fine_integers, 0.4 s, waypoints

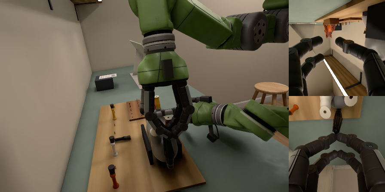R 620 -4 164, 6 23 -97, -98 17 -2, 0, tips 18 -7 145, 18 6 146, -18 7 146, -18 -5 146. L 489 -214 80, 32 -92 -21, 95 31 6, 21, tips 18 4 145, 18 -33 147, -18 -33 146, -18 110 122. Base. Camera 733 260 359, -24 -89 -38, -94 31 -12
62016,-422,16393,-18931,22482,2006,0,1781,-695,14540,1842,604,14590,-1842,720,14613,-1842,-462,14603,48854,-21377,8022,11329,14853,-8357,2122,1843,433,14506,1842,-3289,14677,-1842,-3280,14649,-1842,10984,12151,0,0,0

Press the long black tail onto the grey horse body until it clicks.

61707,-511,14253,-18953,22568,2163,0,1808,-306,14433,1842,-291,14216,-1842,5,14294,-1842,314,14222,48528,-21266,6609,10904,15436,-8994,2167,1843,480,14528,1842,-3299,14671,-1842,-3311,14668,-1842,10736,12405,9,-10,-4
